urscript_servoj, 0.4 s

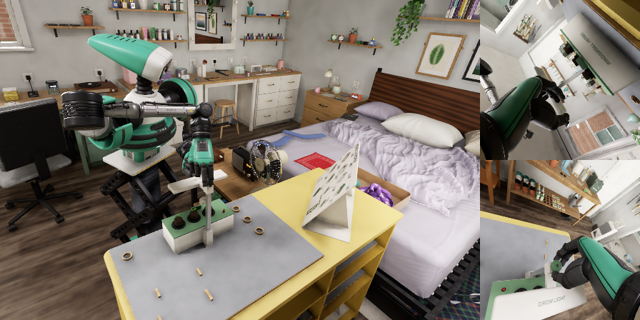R joints 135 41 -117 113 85 -97 119, 476 -188 1089, 0 3 -100, 57 -82 -2, 16, tips 15 30 124, 24 63 125, 7 60 125, -10 42 56, -22 42 51. L joints -6 29 -50 141 -35 -28 -49, 362 -37 996, 100 -4 0, 4 100 0, 30, tips 15 -24 124, 23 -70 125, 6 -70 126, -10 -40 66, -21 -39 60. Torso joints 268. Base. Camera 901 -813 1583, -39 78 -48, 88 47 6
servoj([2.3518, 0.7217, -2.0343, 1.9750, 1.4848, -1.6950, 2.0742]) # right
rq_move(211) # right
set_thumb([0.015, 0.030, 0.124]) # right
set_index([0.024, 0.063, 0.125]) # right
set_middle([0.007, 0.060, 0.125]) # right
set_ring([-0.010, 0.042, 0.056]) # right
set_little([-0.022, 0.042, 0.051]) # right
servoj([-0.1064, 0.5081, -0.8729, 2.4653, -0.6141, -0.4971, -0.8583]) # left
rq_move(174) # left
set_thumb([0.015, -0.024, 0.124]) # left
set_index([0.023, -0.070, 0.125]) # left
set_middle([0.006, -0.070, 0.126]) # left
set_ring([-0.010, -0.040, 0.066]) # left
set_little([-0.021, -0.039, 0.060]) # left
set_torso([0.268])
set_base([0.000, 0.000, 0.0000])

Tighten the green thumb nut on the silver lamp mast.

servoj([2.3349, 0.4308, -2.1640, 1.5906, 1.8950, -1.9080, 2.6595]) # right
rq_move(250) # right
set_thumb([0.017, 0.042, 0.121]) # right
set_index([0.022, 0.055, 0.124]) # right
set_middle([0.006, 0.055, 0.123]) # right
set_little([-0.021, 0.041, 0.051]) # right
servoj([-0.1080, 0.5080, -0.8722, 2.4615, -0.6150, -0.4930, -0.8565]) # left
set_ring([-0.010, -0.040, 0.065]) # left
set_little([-0.021, -0.039, 0.059]) # left
set_torso([0.269])
set_base([0.000, 0.000, 0.0002])
